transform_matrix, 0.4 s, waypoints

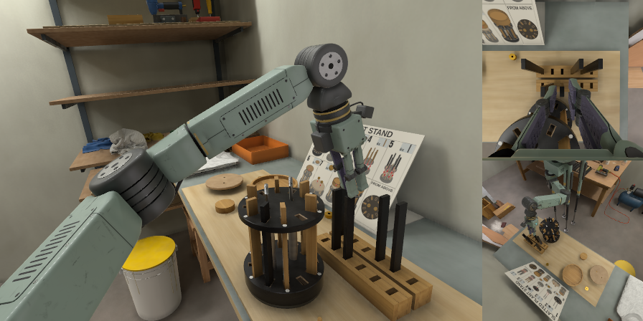R 781 341 1036, 31 3 -95, 11 -99 0, 21. Base. Camera 444 -100 1272, 23 92 -31, 96 -27 -9
matrix: 0.945 0.110 0.307 0.781 0.105 -0.994 0.032 0.341 0.308 0.002 -0.951 1.036; gripper: 0.021
base: 0.000 0.000 0.000

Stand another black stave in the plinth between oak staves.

matrix: 0.945 0.110 0.307 0.782 0.106 -0.994 0.033 0.341 0.309 0.002 -0.951 1.001
